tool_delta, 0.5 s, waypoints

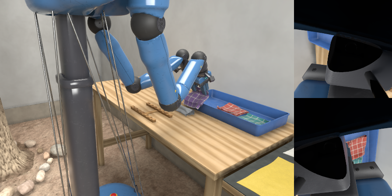R 342 365 1187, 32 90 30, 78 -43 46, 7. L 296 365 1257, 42 90 15, -75 43 -50, 6. Base. Camera 478, 0 32 95, 100 -1 0

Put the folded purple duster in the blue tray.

R494565602523500501499 L490434602477500500501 B500500500
